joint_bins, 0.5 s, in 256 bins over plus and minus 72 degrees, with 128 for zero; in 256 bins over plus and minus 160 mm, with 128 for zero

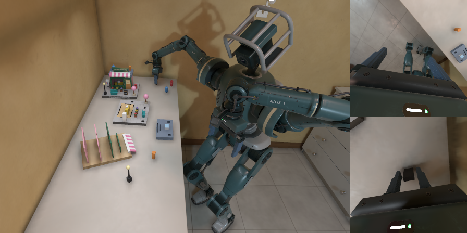R joints 35 106 -96 55 145 -56 -31, 89 -779 809, 0 0 -100, -64 -77 0, 39. L joints -26 135 51 113 132 -87 52, 359 211 1110, 0 0 -100, 0 -100 0, 110. Torso joints 343. Base. Camera 822 569 1624, -46 -65 -60, -85 53 7

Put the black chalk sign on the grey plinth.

127 130 130 130 127 127 129 40 128 128 128 128 128 128 128 255 128 128 128 128
